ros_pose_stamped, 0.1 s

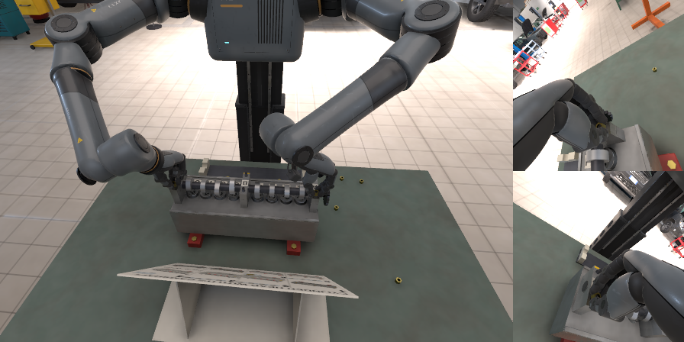R 451 -198 197, 1 0 -100, -98 20 -1, 4, tips 16 38 123, 25 58 124, 6 58 124, -14 43 56. L 451 194 195, 0 0 -100, 32 -95 0, 5, tips 17 -35 123, 24 -57 124, 6 -57 124, -14 -42 57. Base. Camera 912 87 704, -72 -8 -69, -9 100 -2
right_pose: {position: {x: 0.4513, y: -0.1982, z: 0.1968}, orientation: {x: -0.632, y: 0.775, z: -0.003, w: 0.005}}
right_gripper: {position: 0.0038}
right_thumb: {thumb_x: 0.0159, thumb_y: 0.0376, thumb_z: 0.1230}
right_index: {index_x: 0.0245, index_y: 0.0583, index_z: 0.1245}
right_middle: {middle_x: 0.0056, middle_y: 0.0575, middle_z: 0.1244}
right_ring: {ring_x: -0.0136, ring_y: 0.0430, ring_z: 0.0560}
left_pose: {position: {x: 0.4506, y: 0.1937, z: 0.1947}, orientation: {x: -0.987, y: -0.161, z: 0.002, w: 0.002}}
left_gripper: {position: 0.0050}
left_thumb: {thumb_x: 0.0169, thumb_y: -0.0354, thumb_z: 0.1231}
left_index: {index_x: 0.0244, index_y: -0.0566, index_z: 0.1240}
left_middle: {middle_x: 0.0056, middle_y: -0.0572, middle_z: 0.1242}
left_ring: {ring_x: -0.0135, ring_y: -0.0424, ring_z: 0.0570}
base: {forward: 0.0000, left: 0.0000, turn_left: 0.000}

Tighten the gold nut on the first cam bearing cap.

right_pose: {position: {x: 0.4513, y: -0.2000, z: 0.1957}, orientation: {x: -0.438, y: 0.899, z: -0.002, w: 0.006}}
right_gripper: {position: 0.0000}
right_thumb: {thumb_x: 0.0182, thumb_y: 0.0488, thumb_z: 0.1193}
right_index: {index_x: 0.0245, index_y: 0.0521, index_z: 0.1225}
right_middle: {middle_x: 0.0056, middle_y: 0.0529, middle_z: 0.1224}
right_ring: {ring_x: -0.0134, ring_y: 0.0426, ring_z: 0.0564}
left_pose: {position: {x: 0.4509, y: 0.1945, z: 0.1949}, orientation: {x: -0.998, y: 0.067, z: 0.001, w: 0.002}}
left_gripper: {position: 0.0000}
left_thumb: {thumb_x: 0.0178, thumb_y: -0.0448, thumb_z: 0.1201}
left_index: {index_x: 0.0245, index_y: -0.0534, index_z: 0.1228}
left_middle: {middle_x: 0.0056, middle_y: -0.0533, middle_z: 0.1220}
left_ring: {ring_x: -0.0133, ring_y: -0.0421, ring_z: 0.0572}
base: {forward: -0.0001, left: 0.0000, turn_left: 0.000}
